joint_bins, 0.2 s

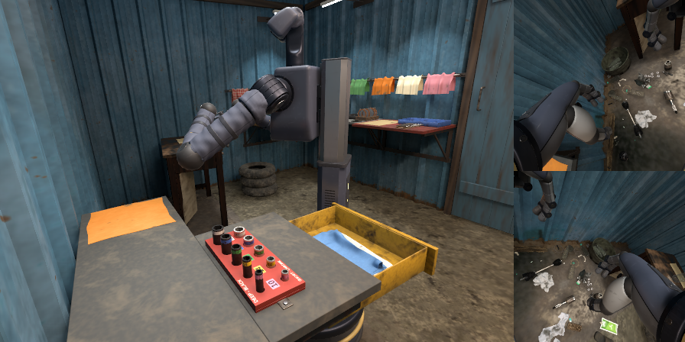R joints 44 32 -49 123 30 -96 50, 491 -100 929, 0 0 -100, 98 18 0, 51, tips 15 14 124, 24 80 125, 6 80 125, -10 40 66, -21 39 59. L joints 47 33 -53 123 32 -94 53, 492 92 929, 0 0 -100, -98 19 0, 51, tips 15 -14 124, 24 -80 125, 6 -80 125, -10 -40 66, -22 -40 59. Torso joints 683. Base. Camera -308 1090 1207, 43 -85 -29, -90 -43 -5

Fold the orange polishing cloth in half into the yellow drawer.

128 128 128 129 128 127 129 135 128 128 128 128 128 128 128 128 128 128 128 128 128 128 128 128 129 128 129 128 128 128 136 128 128 128 128 128 128 128 128 128 128 128 128 128 128 128 128 128 128 138
